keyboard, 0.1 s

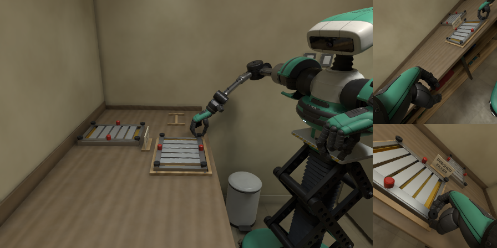R 82 527 1147, 1 100 -1, -100 1 -6, 20, tips 14 29 124, 24 65 125, 6 64 125, -10 41 57, -22 41 52. L 379 288 525, 1 100 0, 98 -1 -22, 16, tips 15 -31 125, 23 -61 126, 7 -62 126, -10 -40 66, -21 -39 59. Base. Camera 573, 1 38 93, 100 -3 0

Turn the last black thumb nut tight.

R> w1 e11 x15
